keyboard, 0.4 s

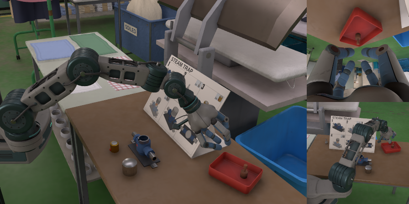R 246 643 883, 65 75 -10, 63 -47 62, 30, tips 0 -25 158, 25 0 158, 0 25 157, -24 0 157. Base. Camera 799, 1 49 87, 100 -2 0

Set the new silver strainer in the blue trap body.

> a85 f4 w59 k1 q4 l6
